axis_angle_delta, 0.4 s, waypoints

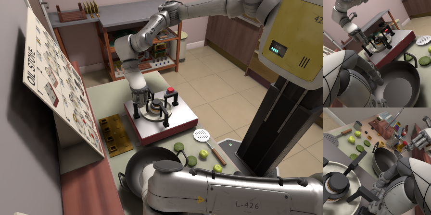R 611 -230 145, 9 1 -100, -1 100 1, 7, tips 16 38 134, 26 61 136, 7 61 135, -11 46 60. L 693 136 158, -6 -19 -98, 26 94 -20, 26, tips 15 -30 134, 26 -72 136, 7 -72 135, -11 -43 71. Base. Camera 799 350 699, -32 -64 -69, -90 44 1

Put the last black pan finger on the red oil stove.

right position: 0.0 0.0 -0.5; gripper: 0.0; thumb: 0.2 2.1 -0.7; index: -0.2 -1.0 -0.4; middle: 0.0 -1.1 -0.5; ring: 0.0 0.0 0.0
left position: 0.0 0.0 0.0; gripper: 2.6; thumb: 0.0 0.0 0.0; index: 0.0 -0.1 0.0; ring: 0.0 -0.1 0.0
base: 0.0 0.0 0.0
